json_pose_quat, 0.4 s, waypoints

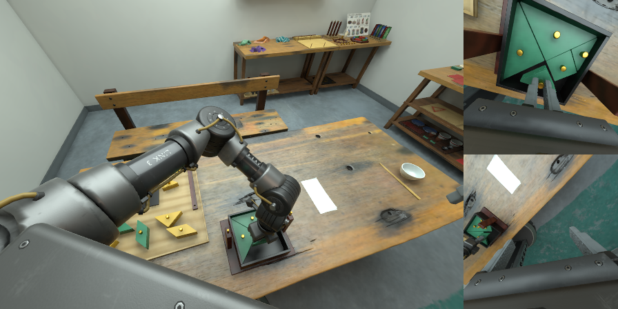R 433 -461 1209, 0 0 -100, 0 -100 0, 110. L 344 -33 884, 0 0 -100, 62 -79 0, 13. Base. Head 16 48. Camera 126 21 1549, 64 18 -74, 27 -96 0
{"right": {"position": [0.433, -0.461, 1.209], "rotation": [0.000, -1.000, 0.000, 0.000], "gripper": 0.110}, "left": {"position": [0.344, -0.033, 0.884], "rotation": [0.002, -0.945, -0.327, 0.001], "gripper": 0.013}, "base": [0.000, 0.000, 0.000], "head": [0.278, 0.837]}

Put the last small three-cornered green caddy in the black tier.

{"left": {"position": [0.344, -0.032, 0.854], "rotation": [0.001, -0.945, -0.328, 0.001], "gripper": 0.000}}
